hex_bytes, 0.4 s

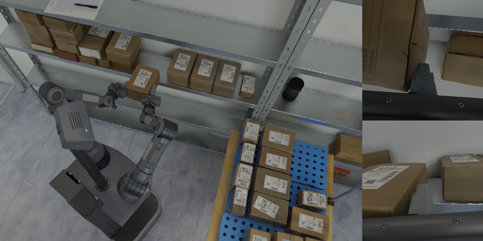R -132 1454 1037, 15 -3 99, 99 -1 -15, 0. L -300 1448 1060, 44 35 83, -89 6 45, 0. Base. Camera 2583, 2 87 49, 100 -2 0

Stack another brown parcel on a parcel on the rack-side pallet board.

80D7F97ED800800800FF37F67FB7E58038047F6FF54EC6BE805
